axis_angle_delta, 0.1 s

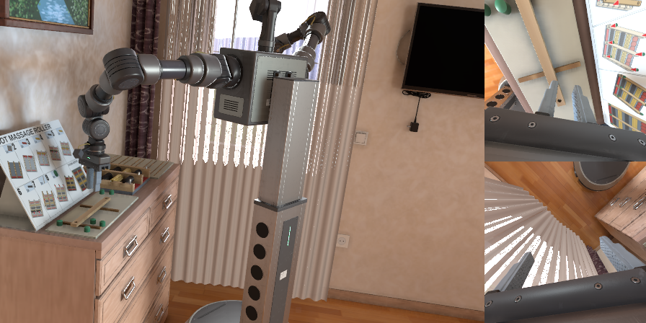R 344 -451 347, 0 0 -100, 0 100 0, 110. L 268 603 81, 1 1 -100, 100 8 1, 25. Base. Camera -1060 1475 601, 60 -76 -24, -76 -64 11

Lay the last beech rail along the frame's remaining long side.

right position: 0.0 0.0 0.0
left position: -3.4 3.3 -0.2; rotation: 0.00 0.00 1.00 10.1; gripper: 2.4
base: 0.0 0.0 0.0
